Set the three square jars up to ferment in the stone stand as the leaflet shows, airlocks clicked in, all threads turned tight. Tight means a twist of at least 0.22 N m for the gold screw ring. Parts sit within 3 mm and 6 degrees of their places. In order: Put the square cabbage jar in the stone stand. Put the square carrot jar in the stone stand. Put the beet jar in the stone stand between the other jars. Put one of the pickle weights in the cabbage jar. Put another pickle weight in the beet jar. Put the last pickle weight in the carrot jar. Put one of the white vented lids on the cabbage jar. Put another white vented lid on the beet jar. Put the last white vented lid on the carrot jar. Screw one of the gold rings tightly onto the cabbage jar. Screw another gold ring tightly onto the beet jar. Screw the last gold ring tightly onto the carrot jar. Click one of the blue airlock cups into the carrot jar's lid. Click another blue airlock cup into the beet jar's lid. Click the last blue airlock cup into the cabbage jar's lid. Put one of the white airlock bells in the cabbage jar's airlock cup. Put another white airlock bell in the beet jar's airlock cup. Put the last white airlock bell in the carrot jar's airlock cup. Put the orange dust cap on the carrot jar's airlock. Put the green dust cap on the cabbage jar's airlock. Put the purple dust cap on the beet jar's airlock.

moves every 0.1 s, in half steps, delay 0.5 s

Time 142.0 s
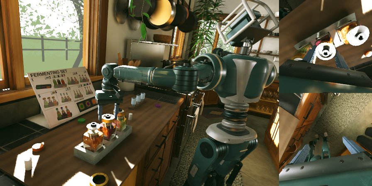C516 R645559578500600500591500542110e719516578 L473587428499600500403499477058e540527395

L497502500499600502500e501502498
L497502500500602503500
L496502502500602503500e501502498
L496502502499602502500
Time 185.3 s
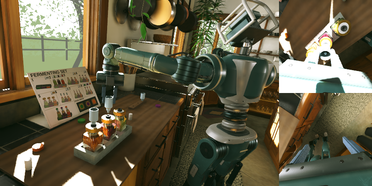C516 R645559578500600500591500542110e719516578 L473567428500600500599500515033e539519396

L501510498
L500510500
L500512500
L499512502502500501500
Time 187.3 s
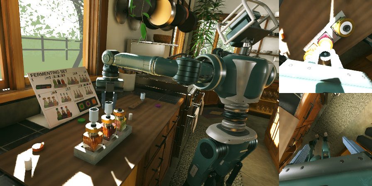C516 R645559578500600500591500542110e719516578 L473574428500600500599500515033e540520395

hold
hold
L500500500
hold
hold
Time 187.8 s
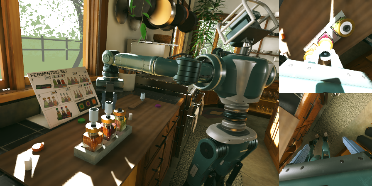C516 R645559578500600500591500542110e719516578 L473574428500600500599500515033e540519396

hold
L500498500500500500513
hold
L500500500
hold
L500488500
L500456500
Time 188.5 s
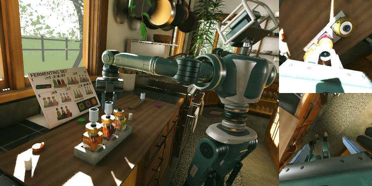C516 R645559578500600500591500542110e719516578 L473573428500600500599500515038e540519396

L505436515
L517440554
L528462590e474498517
L531492608
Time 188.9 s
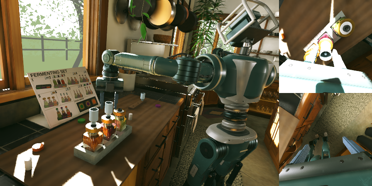C516 R645559578500600500591500542110e719516578 L473572428500600500599500515046e540519396

L533512615
L536522618
L534524617500500500510
L534524617
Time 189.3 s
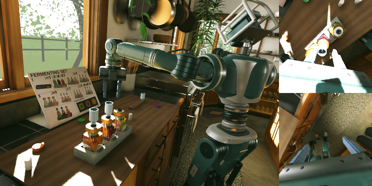C516 R645559578500600500591500542110e719516578 L476561439500600500599500515046e537517398

L536524618501500498500
L534524617
L534524617
L536524618
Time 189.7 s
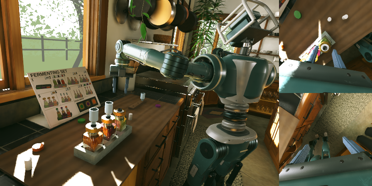C516 R645559578500600500591500542110e719516578 L483564464499600500599501515047e528517405

L534524617
L534524617
L534524617
L536524618e473530611
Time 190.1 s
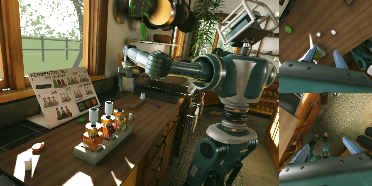C516 R645559578500600500591500542110e719516578 L490570489500600500599500515056e515522420

L534522617
L534520617
L535524615
L534524617
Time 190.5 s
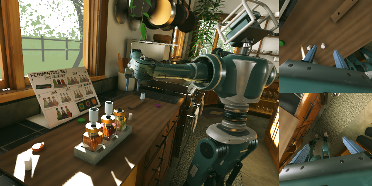C516 R645559578500600500591500542110e719516578 L497575515500600500599500515056e505531442

L533524615
L534524617
L534526614502500501500
L530528606
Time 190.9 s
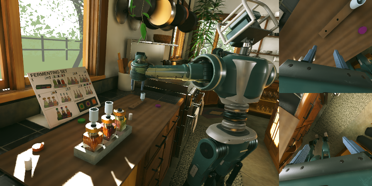C516 R645559578500600500591500542110e719516578 L505580541500600500599500515056e503536467

L525530590
L518532565502500501500
L510528540
L501516517
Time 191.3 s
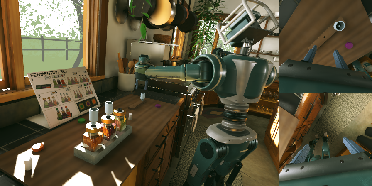C516 R645559578500600500591500542110e719516578 L512585566500600500599500516056e510540492

L499504504
hold
hold
hold
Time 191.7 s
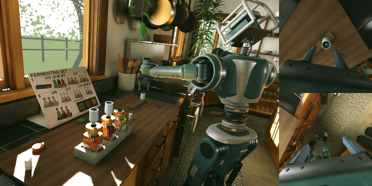C516 R645559578500600500591500542110e719516578 L517592581500600500599500516056e519541507

hold
hold
L498520499
L497538497
L496546499
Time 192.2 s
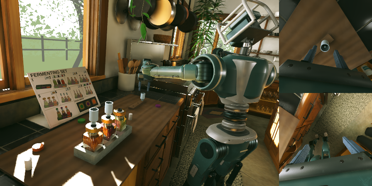C516 R645559578500600500591500542110e719516578 L517592582500600500599500516056e519541507

L497542500
L500532500
L500522500500500500468
L500512500
hold
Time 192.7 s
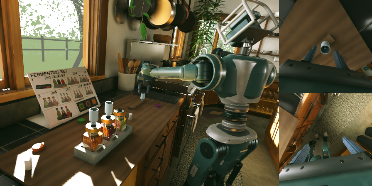C516 R645559578500600500591500542110e719516578 L516598581500600500599500516056e520544507

hold
hold
hold
L500494497
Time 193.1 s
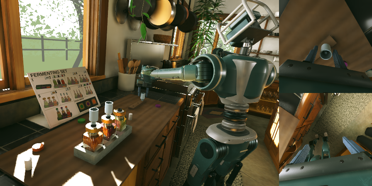C516 R645559578500600500591500542110e719516578 L516604581500600500599500516041e520546507

L499470492
L494446479
L482440442
L475446407
L470458387
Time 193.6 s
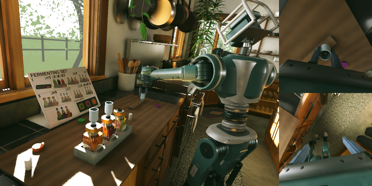C516 R645559578500600500591500542110e719516578 L516604581500600500599500516033e520546507

L472466383
L472470383
L470472382
L470472382
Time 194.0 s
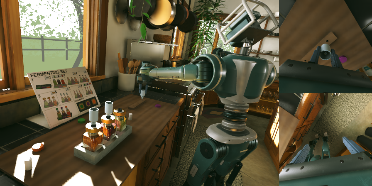C516 R645559578500600500591500542110e719516578 L514593573499600501599501516033e512542495

L470472382
L470472382
L470472382
L470472382
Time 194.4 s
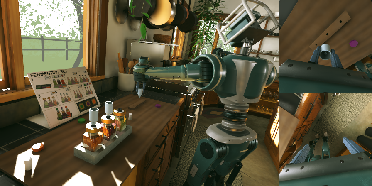C516 R645559578500600499591500542110e719516578 L508585548499600501599501516033e504538470

L469472383
L469472383498500499500
L470472384
L472470383e557468409
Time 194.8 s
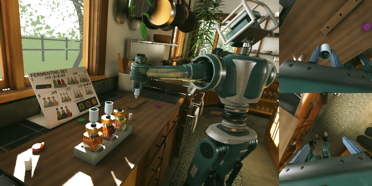C516 R645559578500600499591500542110e719516578 L501579522499600501599501516033e505532445

L469470383
L469472383
L470474384
L472480389e559488447
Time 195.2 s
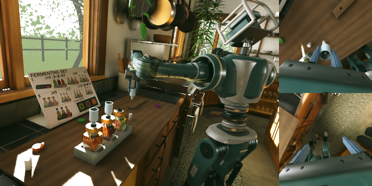C516 R645559578500600500591500542110e719516578 L495573497499600500599500515033e514522422

L474488398e554494456
L479506424e539496470
L486518449e523500483
L494514476
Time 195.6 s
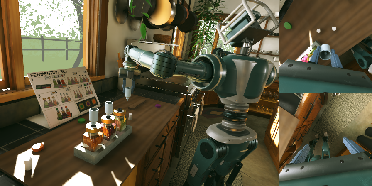C516 R645559578500600500591500542110e719516578 L489567471500600500599500515033e528517405

L498506493
hold
hold
hold
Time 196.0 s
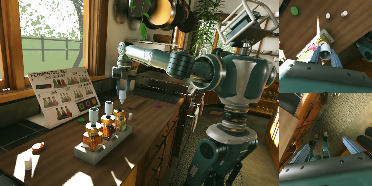C516 R645559577500600500591500542110e719516578 L484566452500600500599500515033e537516398

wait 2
L499502502
L497506503
L497508503
L500510503
L502512501
L500512500
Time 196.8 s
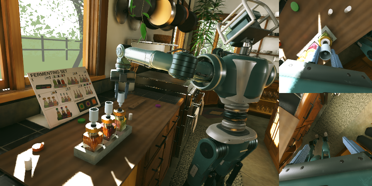C516 R645559578500600500591500542110e719516578 L484567450500600500599500515033e537516398

L498510499
L500510500
L500512500
L499512502
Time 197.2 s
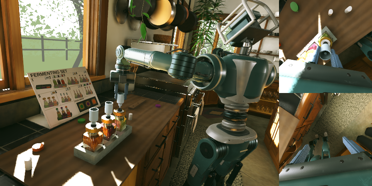C516 R645559578500600500591500542110e719516578 L484569450500600500599500515033e537516398

L500512503
L500512503
L500514503
L500518503501500498500
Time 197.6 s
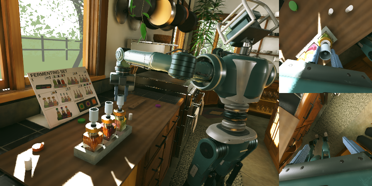C516 R645559578500600500591500542110e719516578 L484572450500600500599500516033e537516398

L499524502
L499528502
L497502500500500500500
L499502502
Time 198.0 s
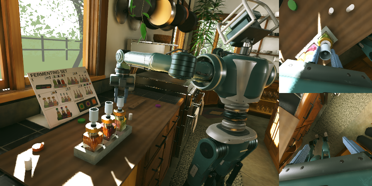C516 R645559578500600500591500542110e719516578 L484573450499600499599501516033e536516398

hold
L500502500500500500500
hold
L499502502
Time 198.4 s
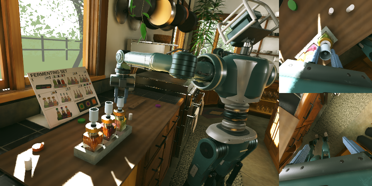C516 R646559578500600500591500542110e719516578 L484573450499600500599501516033e537516398

hold
L500500503
L500496503
hold
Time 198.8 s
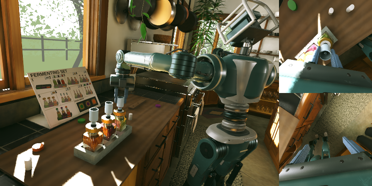C516 R645559578500600500591500542110e719516578 L483573450500600500599500516033e537516398

hold
hold
L500500500
hold
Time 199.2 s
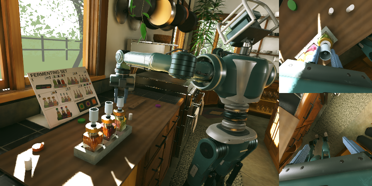C516 R645559578500600500591500542110e719516578 L483573450500600500599500516033e536516398

hold
hold
hold
L502500501500500500513
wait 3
L498484499
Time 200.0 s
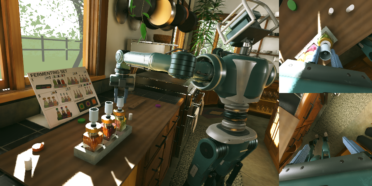C516 R645559578500600500591500542110e719516578 L483573450500600500599500516033e536516398

L498450499501500498500
L506432518
L518444555
L526474589
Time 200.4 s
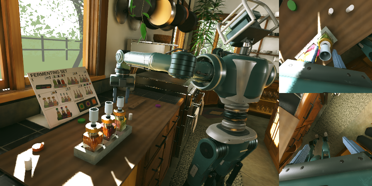C516 R645559578500600500591500542110e719516578 L484573451500600500599500516046e536516398

L530514606500500500500
L533546608500500500497e444518549
L533562605500500500497e444526552
L530574597
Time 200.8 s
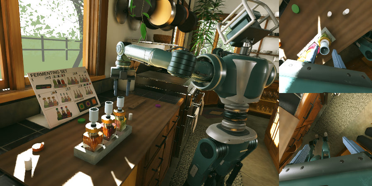C516 R645559577500600500591500542110e719516578 L485562456500600500599500516046e534515400

L526586586
L523598568
L516602548503500500500
L509596529
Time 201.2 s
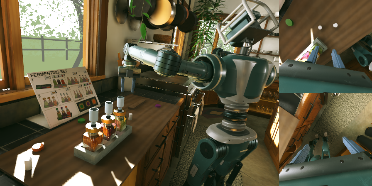C516 R645559578500600500591500542110e719516578 L492569478500600500599500516043e522518411

L504576514
L502550504
L500522500
hold
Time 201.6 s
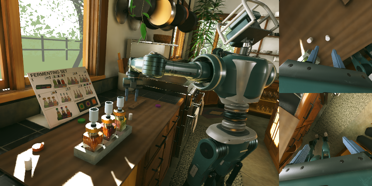C516 R645559578500600500591500542110e719516578 L496590494501600500599500516043e513523423

hold
hold
hold
L500500500
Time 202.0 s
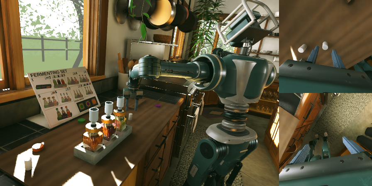C516 R645559578500600500591500543110e719516578 L497601496500600500599499516043e511525426

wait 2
L499514502499500502500
L499528502
L500530500
L500524500500500500469
L500514500
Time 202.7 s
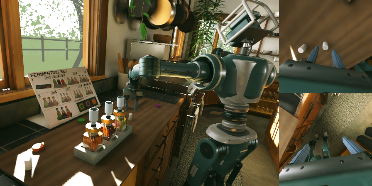C516 R645559578500600500591500542110e719516578 L497601496500600501599500516043e511525426

hold
hold
hold
hold
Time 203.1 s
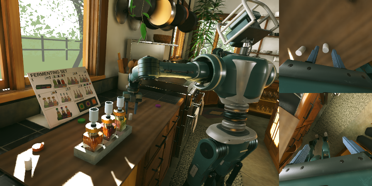C516 R645559578500600500591500542110e719516578 L496607496500600500599500516043e511526428

L500494500
L500470500
L498442499
L498414493
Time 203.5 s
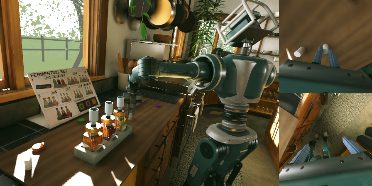C516 R645559578500600500591500542110e719516578 L496608496500600500599500516020e510526428

L498394487
L494388479
L491392471e518496470
L487398457e520496470
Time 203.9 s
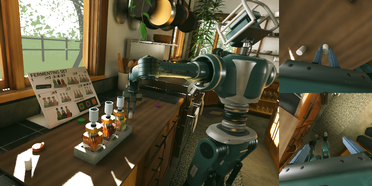C516 R645559578500600500591500542110e719516578 L496601496499600500599500516020e511525426

L482404445
L478418428
L475432415
L472446404
